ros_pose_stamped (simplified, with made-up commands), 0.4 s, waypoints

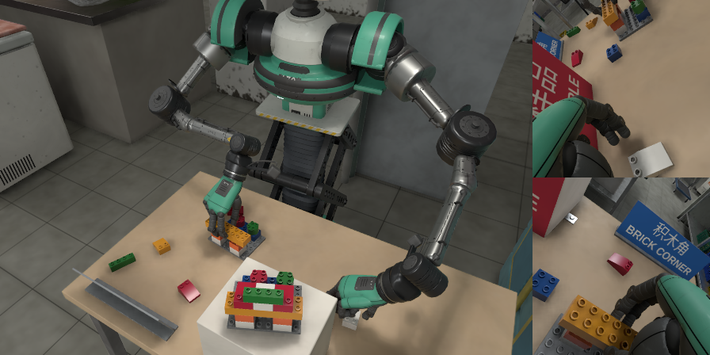R 446 -13 75, 0 1 -100, 99 -15 0, 25, tips 15 27 124, 24 67 126, 6 67 125, -10 42 56, -22 42 51. L 510 344 54, -1 0 -100, -9 100 0, 44, tips 15 -17 124, 24 -76 125, 6 -77 125, -10 -41 66, -21 -39 59. Base. Camera 1020 410 812, -68 -37 -63, -47 88 0
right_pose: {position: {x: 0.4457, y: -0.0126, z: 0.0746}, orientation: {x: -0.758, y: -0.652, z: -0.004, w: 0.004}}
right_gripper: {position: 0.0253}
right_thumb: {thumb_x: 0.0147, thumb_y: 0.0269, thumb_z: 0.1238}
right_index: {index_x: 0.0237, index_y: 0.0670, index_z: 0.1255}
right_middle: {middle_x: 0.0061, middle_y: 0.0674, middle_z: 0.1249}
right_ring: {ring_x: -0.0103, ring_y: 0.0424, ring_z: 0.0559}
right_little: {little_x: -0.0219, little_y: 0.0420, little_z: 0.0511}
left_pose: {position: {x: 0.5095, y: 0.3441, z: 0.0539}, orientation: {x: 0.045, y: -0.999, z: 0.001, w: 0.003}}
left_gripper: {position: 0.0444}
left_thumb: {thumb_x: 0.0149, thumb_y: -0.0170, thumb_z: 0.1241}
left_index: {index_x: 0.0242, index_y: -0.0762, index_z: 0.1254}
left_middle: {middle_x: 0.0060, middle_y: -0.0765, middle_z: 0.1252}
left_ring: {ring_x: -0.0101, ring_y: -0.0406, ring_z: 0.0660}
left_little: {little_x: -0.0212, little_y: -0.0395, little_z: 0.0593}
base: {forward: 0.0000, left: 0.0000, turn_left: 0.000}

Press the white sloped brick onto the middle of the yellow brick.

right_pose: {position: {x: 0.4448, y: -0.0133, z: 0.0716}, orientation: {x: -0.761, y: -0.648, z: -0.010, w: 0.004}}
right_gripper: {position: 0.0108}
right_thumb: {thumb_x: 0.0192, thumb_y: 0.0628, thumb_z: 0.1086}
right_index: {index_x: 0.0213, index_y: 0.0475, index_z: 0.1191}
right_middle: {middle_x: 0.0054, middle_y: 0.0497, middle_z: 0.1176}
right_ring: {ring_x: -0.0096, ring_y: 0.0419, ring_z: 0.0562}
right_little: {little_x: -0.0215, little_y: 0.0420, little_z: 0.0510}
left_pose: {position: {x: 0.5093, y: 0.3465, z: 0.0461}, orientation: {x: 0.045, y: -0.999, z: 0.001, w: 0.003}}
left_gripper: {position: 0.0441}
left_thumb: {thumb_x: 0.0150, thumb_y: -0.0168, thumb_z: 0.1241}
left_index: {index_x: 0.0242, index_y: -0.0762, index_z: 0.1253}
left_middle: {middle_x: 0.0060, middle_y: -0.0763, middle_z: 0.1251}
left_ring: {ring_x: -0.0102, ring_y: -0.0406, ring_z: 0.0658}
left_little: {little_x: -0.0215, little_y: -0.0395, little_z: 0.0586}
base: {forward: 0.0001, left: -0.0001, turn_left: 0.000}
